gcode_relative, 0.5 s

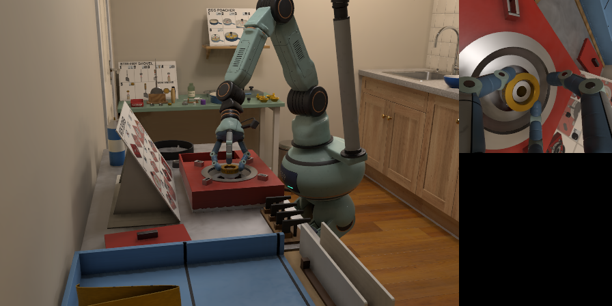R 380 292 103, 23 63 -74, 94 4 33, 52, tips 0 -39 147, 22 13 145, -32 19 147. Base. Camera 806 1535 535, -31 -91 -29, -95 32 0

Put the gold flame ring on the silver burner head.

G91 G1 X0.0 Y0.0 Z0.0 A0.0 B0.0 C0.0 S59.9
M100 (thumb) 0.0 -12.8 2.1
M100 (index) 5.2 2.1 0.2
M100 (middle) -13.2 12.9 2.9
